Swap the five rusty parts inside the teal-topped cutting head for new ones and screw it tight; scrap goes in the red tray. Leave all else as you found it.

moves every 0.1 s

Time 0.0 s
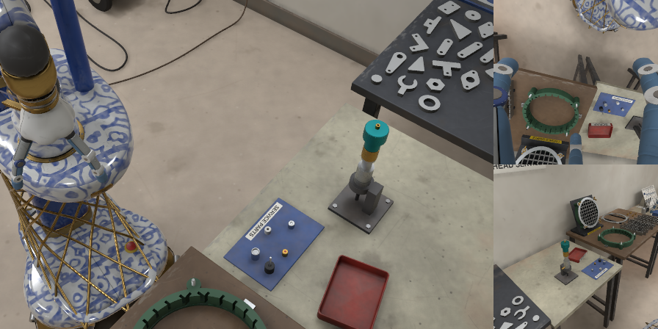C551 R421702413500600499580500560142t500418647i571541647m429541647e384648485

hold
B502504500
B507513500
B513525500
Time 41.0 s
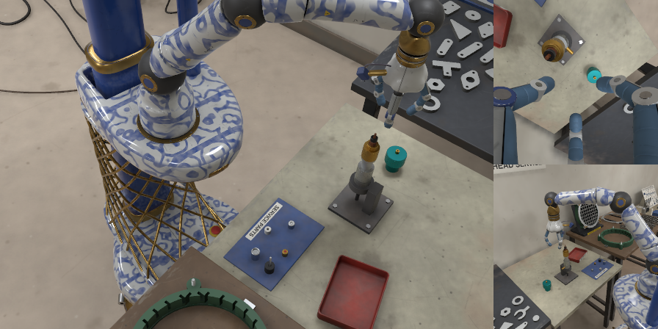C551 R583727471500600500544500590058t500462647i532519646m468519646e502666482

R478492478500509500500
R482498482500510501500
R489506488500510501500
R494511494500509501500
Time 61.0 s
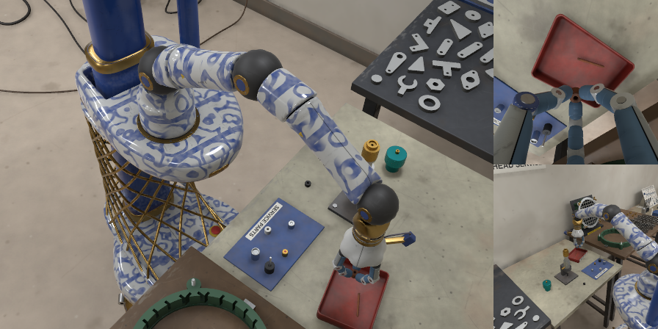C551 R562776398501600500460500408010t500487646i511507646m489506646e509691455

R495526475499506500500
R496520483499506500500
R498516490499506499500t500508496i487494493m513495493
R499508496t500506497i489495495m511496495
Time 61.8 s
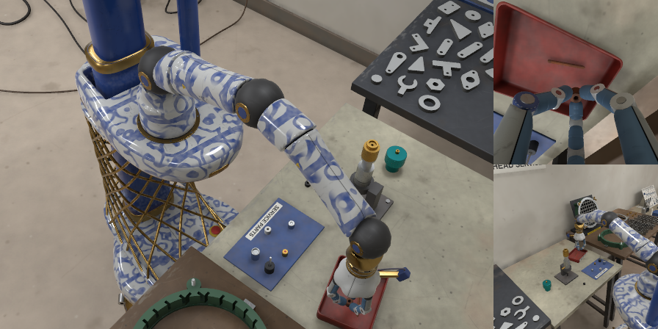C551 R561786389501600499451500413011t500487646i512507647m489507647e510701449

R499507501
R498514501501500501500
R498517501
R499516501
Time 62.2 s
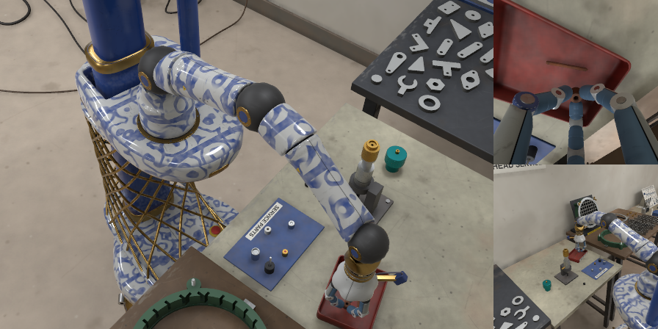C551 R560791390500600500451500413011t500487646i512507647m489507647e510703449

R500513501
R500510500
hold
hold
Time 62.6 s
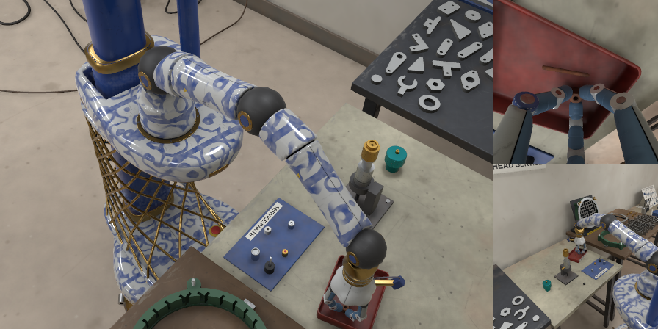C551 R560795390500600500451500413011t500487646i511507647m489507647e511705448

R500501500t500505498i491496496m509496496
Rt500502500i497498499m503499499
Rt500499500i501500500m499500500
R500501500500499500500t500499500i501501500m499501500
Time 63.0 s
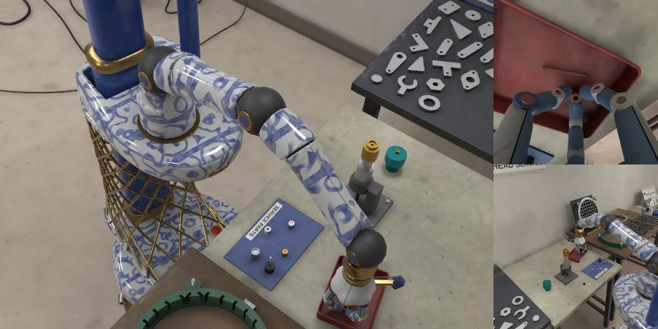C551 R560795390500600500451500413012t500486647i512507647m488507647e511705448

Rt500498500i502501500m499501500
R500499500500501500500t500498500i502501500m498502500
R500489500t500494500i505503500m495503500
R500477501500502500500t500489500i509505500m490505500
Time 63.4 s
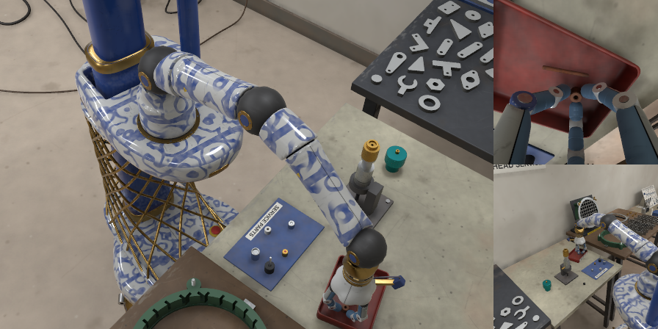C551 R560794390500600500451500413018t500483647i515509647m485509647e511705448

R501465508500505500500t500485500i513507500m487507500
R503458516500508500500
R505456525500510500500
R506457533500511501500
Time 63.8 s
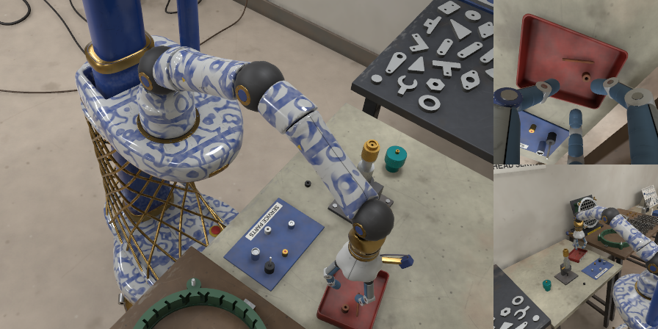C551 R562777396501600499441500419046t500468647i526515647m473515647e509692455

R507459538501511501500
R508461540501511501500
R509464541501511501500
R509465543500511501500
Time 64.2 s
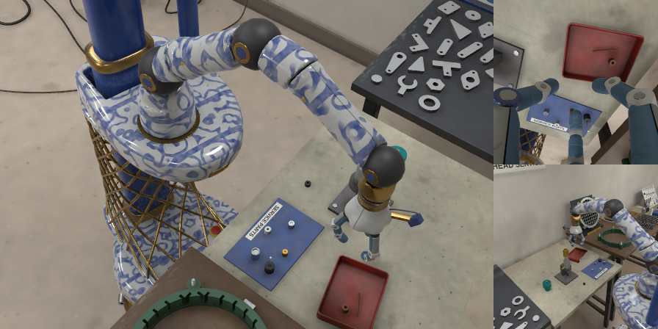C551 R565760414500600500428500430048t500468647i527516647m473516647e508678468

R509466543500511500500
R509467544501510500500
R509468545501510501500
R509469545501511501500
